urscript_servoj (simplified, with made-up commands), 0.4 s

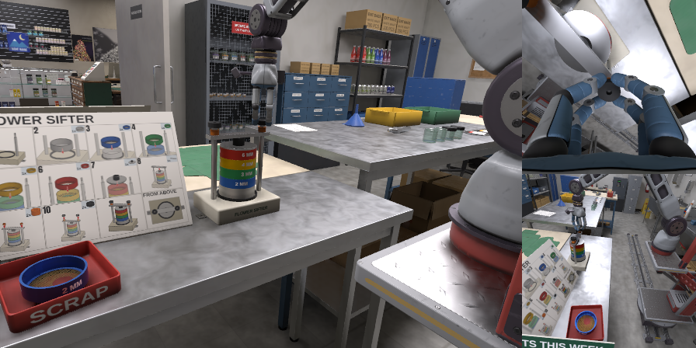R joints 1 37 86 0 57 38, 870 -9 250, 0 0 -100, 78 -62 0, 5, tips 19 -10 145, 18 11 145, -18 12 145, -18 -12 145. Torso joints 482. Base. Camera 115 540 382, 77 -57 -29, -58 -81 6
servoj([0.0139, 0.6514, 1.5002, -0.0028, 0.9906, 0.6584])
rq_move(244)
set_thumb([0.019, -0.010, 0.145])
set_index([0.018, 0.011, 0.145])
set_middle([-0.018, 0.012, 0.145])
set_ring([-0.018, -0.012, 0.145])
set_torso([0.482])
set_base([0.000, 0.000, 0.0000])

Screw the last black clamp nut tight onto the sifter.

servoj([0.0149, 0.6486, 1.5035, 0.0013, 0.9882, 1.6405])
rq_move(255)
set_thumb([0.018, 0.000, 0.141])
set_index([0.018, -0.006, 0.138])
set_middle([-0.018, -0.004, 0.138])
set_ring([-0.018, 0.003, 0.138])
set_base([0.000, 0.000, -0.0001])
